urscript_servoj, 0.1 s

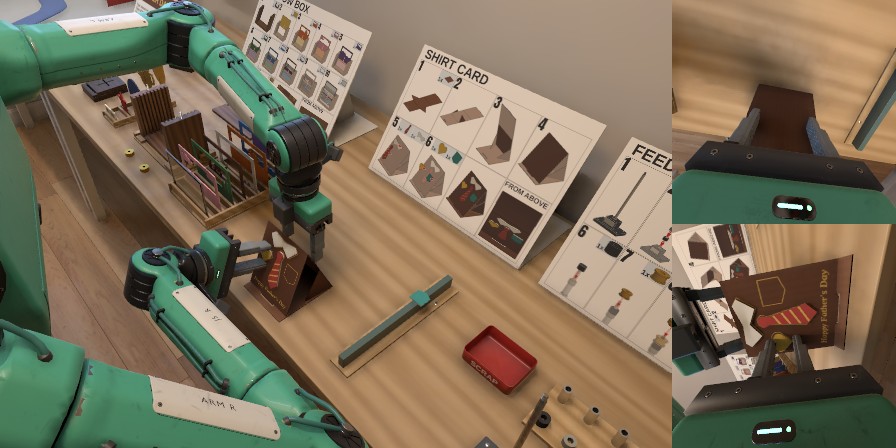R joints 49 17 -102 124 -23 -94 -3, 433 62 75, 88 26 -40, -38 -12 -92, 26. L joints 80 25 -94 107 78 -85 -82, 506 43 93, 1 1 -100, 27 -96 -1, 70. Torso joints 609. Base. Camera 266 -572 751, 33 65 -68, 90 -44 1
servoj([0.8466, 0.2920, -1.7760, 2.1557, -0.3930, -1.6438, -0.0467]) # right
rq_move(194) # right
servoj([1.3939, 0.4406, -1.6466, 1.8622, 1.3650, -1.4818, -1.4293]) # left
rq_move(94) # left
set_torso([0.609])
set_base([0.000, 0.000, 0.0000])

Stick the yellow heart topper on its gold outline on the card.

servoj([0.8493, 0.2958, -1.7730, 2.1430, -0.3883, -1.6273, -0.0420]) # right
rq_move(162) # right
servoj([1.3900, 0.4402, -1.6465, 1.8622, 1.3705, -1.4796, -1.4276]) # left
set_base([0.000, 0.000, -0.0001])
